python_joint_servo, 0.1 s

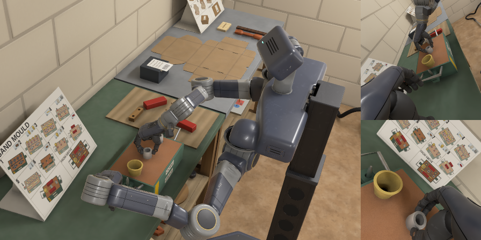R joints -10 75 -72 87 37 -94 68, 447 157 975, 1 1 -100, 95 30 1, 28, tips 15 24 124, 24 67 126, 5 67 125, -10 43 56, -22 41 51. L joints 83 85 -62 61 121 -109 -79, 390 479 1062, 6 -16 -98, -35 92 -17, 62, tips 15 -8 125, 21 -85 126, 4 -85 126, -13 -86 122, -28 -87 109. Torso joints 552. Base. Camera -123 1276 2109, 29 -73 -61, -91 -42 7
right.servo_j([-0.168, 1.311, -1.252, 1.523, 0.651, -1.636, 1.182])
right.gripper.move(0.028)
right.move_thumb(0.015, 0.024, 0.124)
right.move_index(0.024, 0.067, 0.126)
right.move_middle(0.005, 0.067, 0.125)
right.move_ring(-0.010, 0.043, 0.056)
right.move_little(-0.022, 0.041, 0.051)
left.servo_j([1.457, 1.476, -1.086, 1.059, 2.109, -1.908, -1.372])
left.gripper.move(0.062)
left.move_thumb(0.015, -0.008, 0.125)
left.move_index(0.021, -0.085, 0.126)
left.move_middle(0.004, -0.085, 0.126)
left.move_ring(-0.013, -0.086, 0.122)
left.move_little(-0.028, -0.087, 0.109)
torso.move(0.552)
base.move(0.000, 0.000, 0.000)

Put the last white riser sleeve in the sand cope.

right.servo_j([-0.168, 1.309, -1.254, 1.522, 0.649, -1.634, 1.183])
right.gripper.move(0.014)
right.move_thumb(0.015, 0.028, 0.123)
right.move_index(0.024, 0.064, 0.125)
right.move_middle(0.005, 0.065, 0.124)
right.move_little(-0.021, 0.041, 0.052)
left.servo_j([1.456, 1.477, -1.086, 1.058, 2.109, -1.908, -1.373])
left.move_ring(-0.013, -0.085, 0.122)
